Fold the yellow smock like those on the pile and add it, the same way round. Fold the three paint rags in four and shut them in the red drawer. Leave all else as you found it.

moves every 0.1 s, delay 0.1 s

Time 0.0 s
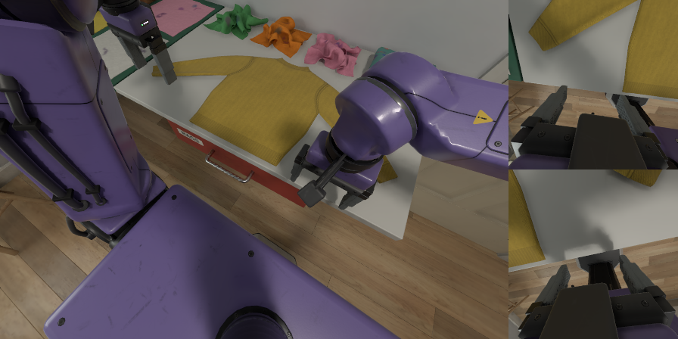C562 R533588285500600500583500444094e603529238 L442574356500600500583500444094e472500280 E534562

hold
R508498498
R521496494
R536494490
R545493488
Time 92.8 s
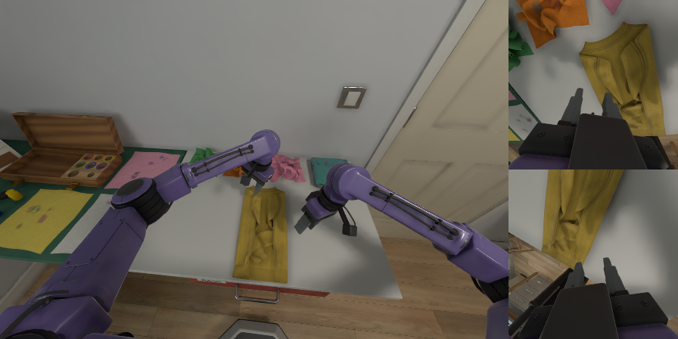C545 R540635320470595494583529548038e619594268 L497635358483598508574519435039e435590312 E506546

R520495538505483489500 L464497506495516494500
R518496539505484489500 L463498506496515494500
R516497538505485490504 L463498506496514495504e470506490
R513498538505486491500 L462499505496514495500e473507490
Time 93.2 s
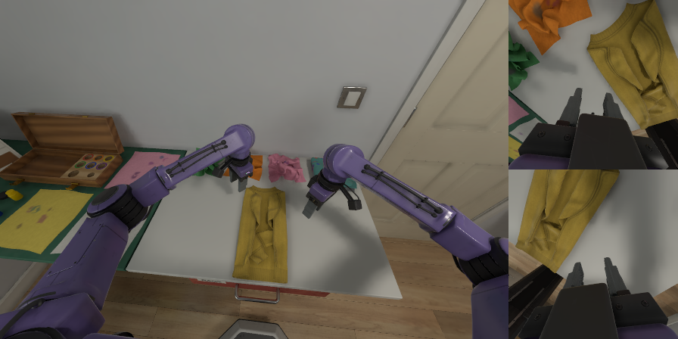C545 R548633334485599494573515566041e613592276 L485633360492600505559509420042e422593309 E506546

R511499536505487491500 L464499505496513496500e476507489
R509500534505488492500 L466499505497511496500e479505490
R506500527504491494500 L473499504498509497500e484503492
R503500516502495496500 L484500502
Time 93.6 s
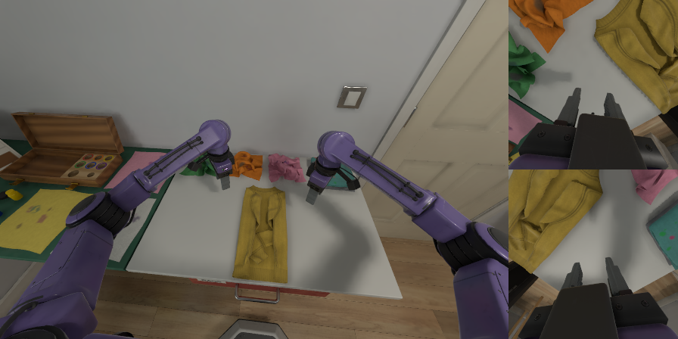C545 R553633347497600498562504579045e606590283 L471633363498600501545502411046e413595305 E506546

R501500506501498498503
hold
hold
hold
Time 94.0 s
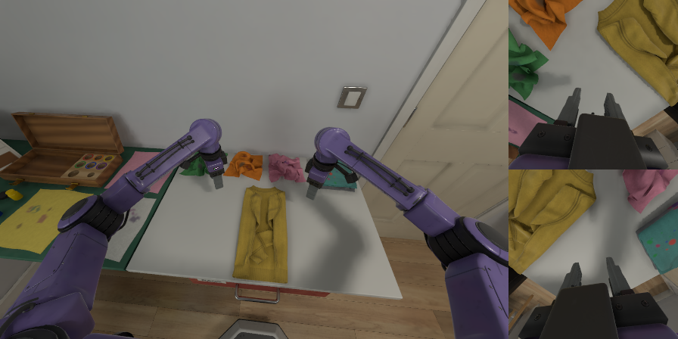C545 R554633351500600499558500581048e604590285 L467633363500600500541500409046e410596304 E506546

hold
hold
hold
R499500500 L499499500
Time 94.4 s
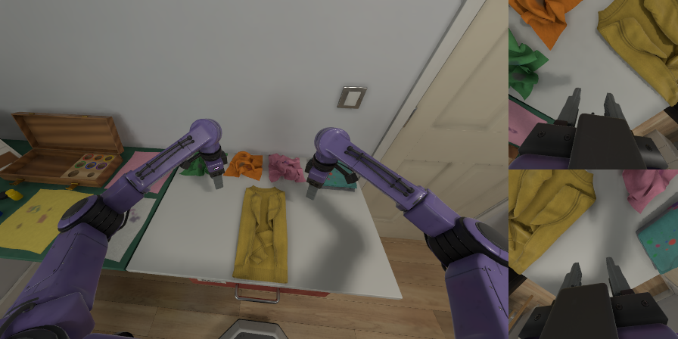C545 R554633351500600500558500581048e604590285 L467633363500600500541500409046e410596304 E506546

B507500499
L499500500 B519500499
B526500500
B522500500
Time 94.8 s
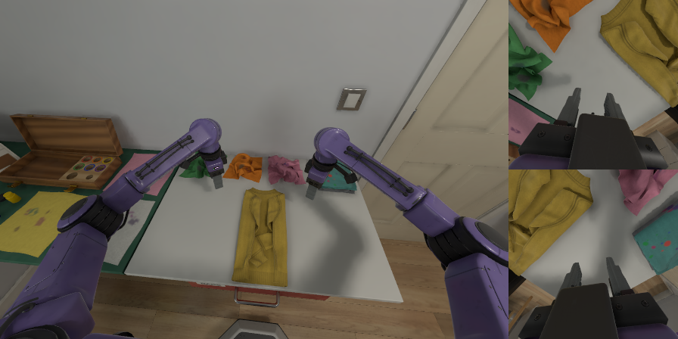C545 R553632352500600500558500581048e604590285 L467632364500600501541501409046e410596304 E506546

L500502502499500500500
L500497496
hold
R500496495
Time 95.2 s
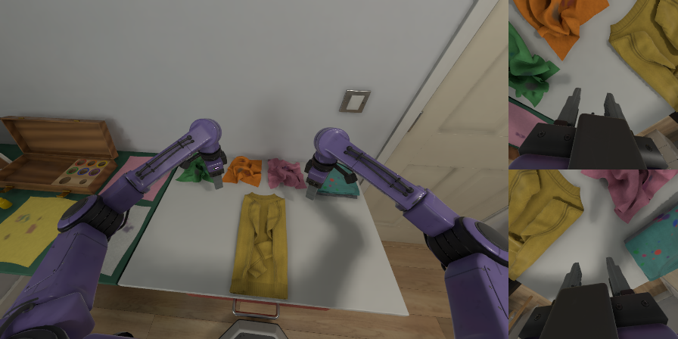C546 R553633351500600499558500581048e603590284 L467633363500600500541500409046e410595303 E506546

hold
hold
hold
hold
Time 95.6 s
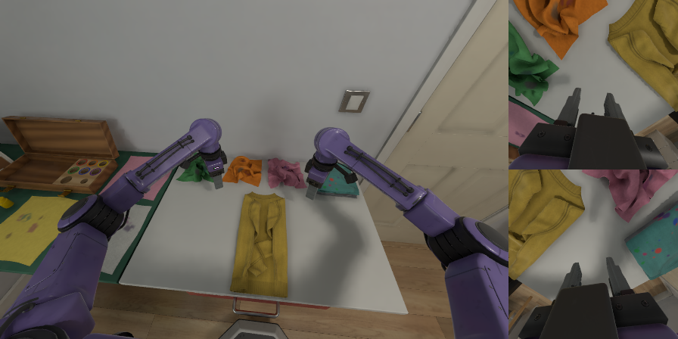C546 R553633351500600499558500581048e603590284 L467633363500600500541500409046e410595303 E506546

hold
hold
hold
R491503506499497500500 L511503503499503500500
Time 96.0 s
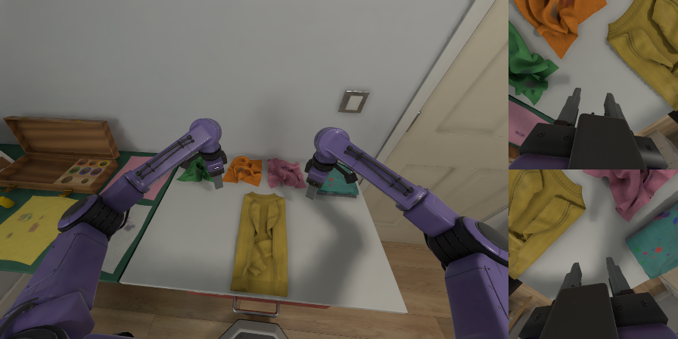C545 R553633351500600500558500581048e603590285 L467633363500600500541500409046e410595304 E506546

R482505510499494500497 L521505504499506500500
R474509515498490501500 L531508506498510500500
R473512517498489501500e469508515 L533511508498511500500e533506509
R472516518498488501500 L535515509498512499500e537508509
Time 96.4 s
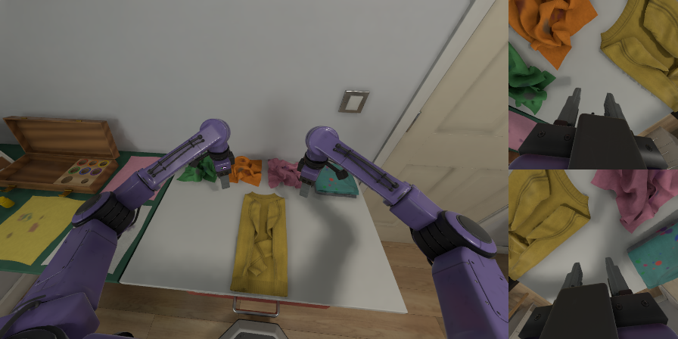C545 R547635355500600497551502586045e598590289 L475635365500600498533498406046e416595307 E506546

R472518517498487501500 L535517508498513499500e537509506
R473520516498486501500 L533520507498514499500e537507505
R475522514498485501500 L530522506498514499497e536506503
R479524513499485501497 L525524505498515499500e533506502
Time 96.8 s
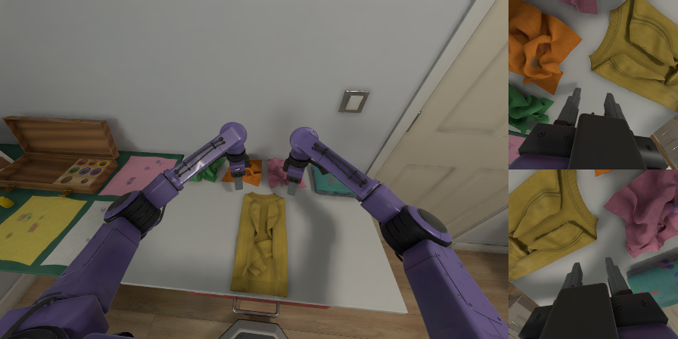C545 R537642361499600494536506593045e584594294 L487641368500600494517494402044e430598309 E506546

R482526511499485501500 L521525504498515499500e530505501
R487526507498486501500 L515526503498515499500e524506499
R491526504498487501500 L511527502498513499500
R496525502499490501500 L505527501499510500500
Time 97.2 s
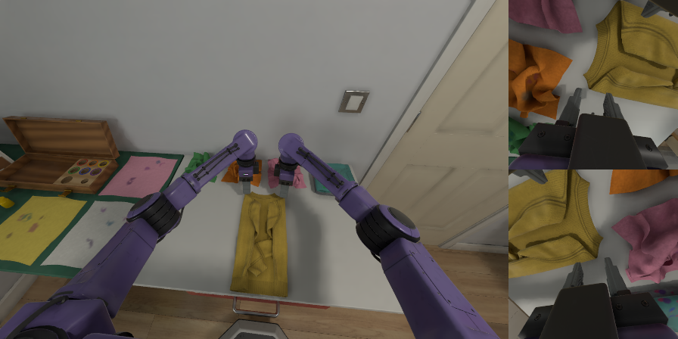C545 R531651365499600490518510598042e572596296 L494651369500600491498491400043e441600309 E506546

R498525501500493501500 L503525500499506500500
R500524501 L501524500500503500500
R501522500 L500522500
R500514500 L499515500
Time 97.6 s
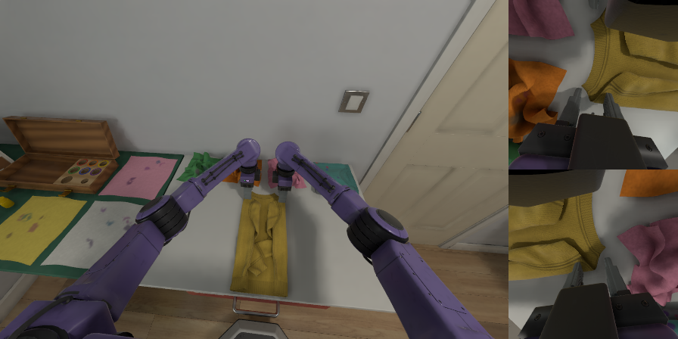C545 R530660365499599489510511599042e567598296 L496660369499599489491489401043e446601308 E506546

hold
hold
hold
R499503499499500500497 L500504499499500500497
R499503498499500500492 L500504498499500500490
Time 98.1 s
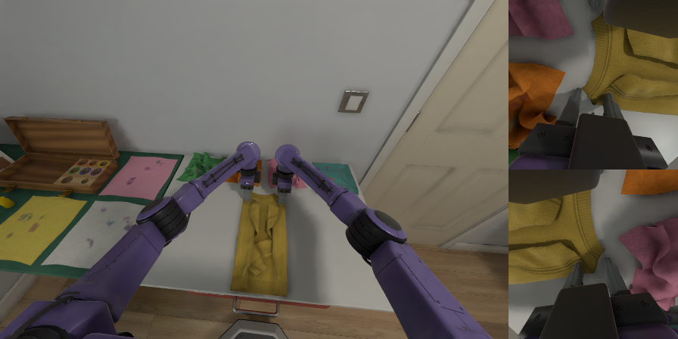C545 R530662366499600490510510599042e567599296 L495662370499600490491490401042e446602308 E506546

R500503497 L499504497
R500503496500500500494 L499503496500500500494
R500503496 L499503496e497507498
R500503496499500500490 L499503496499500500493
